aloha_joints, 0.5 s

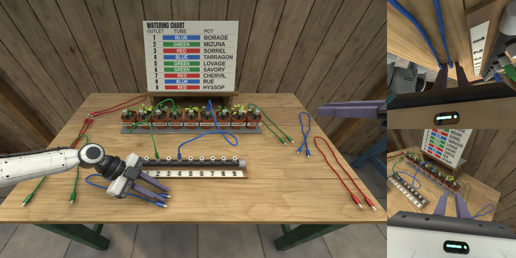R joints 42 98 -46 110 123 -33 -35, 514 -380 286, 70 45 -56, 54 -84 0, 24. L joints 65 54 -100 97 124 -44 89, 383 108 18, -13 -71 -69, 97 -25 8, 24. Torso joints 403. Base. Head 0 45. Camera 151 -1 574, 70 0 -71, 0 -100 0
[1.136, 0.936, -1.743, 1.686, 2.168, -0.766, 1.545, 0.19, 0.732, 1.715, -0.804, 1.928, 2.144, -0.574, -0.611, 0.19, 0.403, 0.000, 0.000, 0.000, 0.001, 0.792]

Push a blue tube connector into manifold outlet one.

[1.141, 0.906, -1.766, 1.651, 2.168, -0.812, 1.587, 0.00, 0.732, 1.710, -0.800, 1.924, 2.139, -0.580, -0.606, 0.19, 0.403, 0.000, 0.000, 0.000, 0.001, 0.792]
